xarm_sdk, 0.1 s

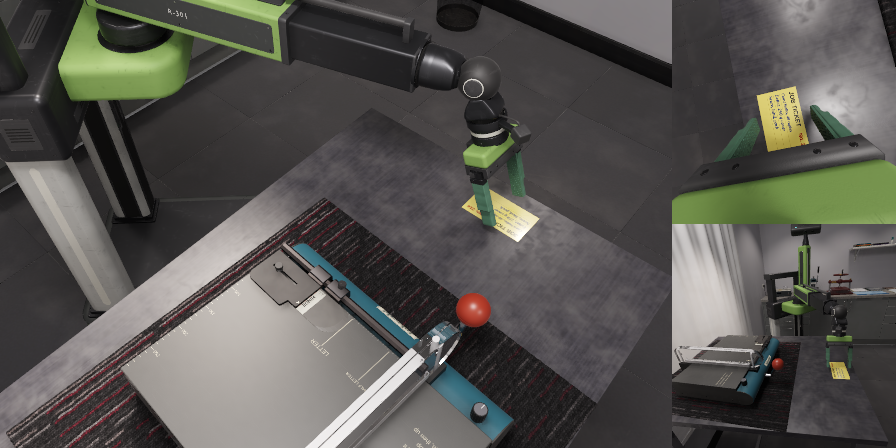R 774 -416 34, 29 -29 -91, -71 -70 0, 88. Camera 439 -1163 909, 2 63 -77, 100 -4 -1
arm.set_servo_cartesian([773.6, -415.8, 33.9, 179.9, -24.0, -45.2])
arm.set_gripper_position(680)

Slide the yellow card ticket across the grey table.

arm.set_servo_cartesian([775.9, -415.2, 30.0, 180.0, -21.9, -45.2])
